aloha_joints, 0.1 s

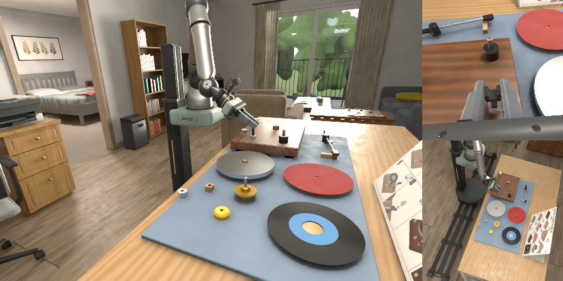R joints 60 31 4 123 103 42 30, 452 -351 115, 82 -1 -58, 0 -100 1, 19. Torso joints 527. Base. Camera 663 -1148 343, -41 85 -33, 90 43 -4
[1.050, 0.544, 0.072, 2.153, 1.793, 0.737, 0.524, 0.17, 0.527, 0.000, 0.000, 0.000]

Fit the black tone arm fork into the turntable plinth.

[1.049, 0.556, 0.071, 2.149, 1.798, 0.738, 0.512, 0.00, 0.527, 0.000, 0.000, 0.000]
